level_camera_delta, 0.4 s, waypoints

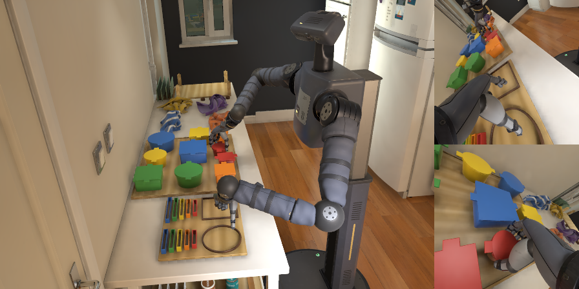R -32 828 1619, 0 100 0, -82 0 57, 71, tips 16 6 125, 21 92 126, 4 93 125, -13 86 122, -28 89 109. L 3 835 1075, 0 100 0, 11 0 -99, 96, tips 15 12 123, 24 -105 124, 6 -106 125, -10 -40 66, -22 -39 60. Base. Camera 894, -2 45 89, 100 5 0

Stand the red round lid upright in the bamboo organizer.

R532502542500483500485t501543491i499473498m500484498r500495500l500500500 L511524498500500500500t500500500i499500500m500500500r500500500l501500501 B500500500
